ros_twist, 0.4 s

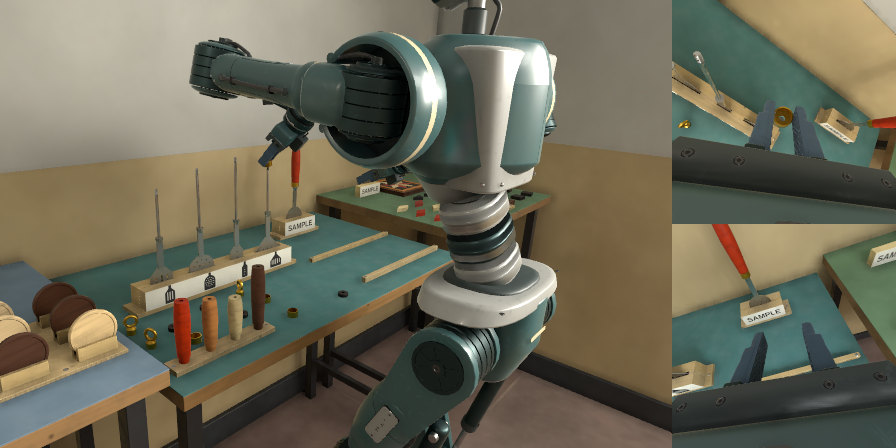R 474 -331 207, 87 -7 -50, -9 -100 0, 42. L 546 -19 285, 67 10 -73, 34 -92 18, 22. Base. Camera -373 782 502, 62 -72 -30, -75 -66 4

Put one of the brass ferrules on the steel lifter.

right_twist: {linear: {x: 0.000, y: 0.000, z: 0.000}, angular: {x: 0.00, y: 0.00, z: 0.00}}
right_gripper: {position: 0.042}
left_twist: {linear: {x: -0.001, y: 0.005, z: -0.024}, angular: {x: 0.00, y: 0.00, z: 0.00}}
left_gripper: {position: 0.001}
cmd_vel: {linear: {x: 0.000, y: 0.000}, angular: {z: 0.000}}
